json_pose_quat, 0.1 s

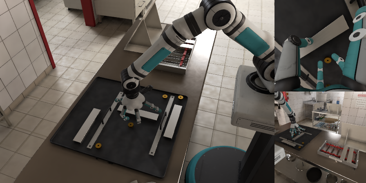R 588 194 46, 0 -14 -99, 0 99 -14, 75, tips 0 -45 146, 112 -36 129, 27 37 147, -27 37 146, -113 -37 129. Base. Camera 278 907 933, 27 -67 -69, -94 -34 -4
{"arm": {"position": [0.588, 0.194, 0.046], "rotation": [0.000, 0.000, -0.998, 0.069], "gripper": 0.075, "thumb": [0.000, -0.045, 0.146], "index": [0.112, -0.036, 0.129], "middle": [0.027, 0.037, 0.147], "ring": [-0.027, 0.037, 0.146], "little": [-0.113, -0.037, 0.129]}, "base": [0.000, 0.000, 0.000]}

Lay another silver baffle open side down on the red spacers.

{"arm": {"position": [0.588, 0.187, 0.045], "rotation": [-0.002, 0.000, -0.999, 0.054], "gripper": 0.068, "thumb": [0.000, -0.040, 0.146], "index": [0.113, -0.037, 0.130], "middle": [0.023, 0.033, 0.147], "ring": [-0.024, 0.033, 0.146], "little": [-0.112, -0.036, 0.129]}}
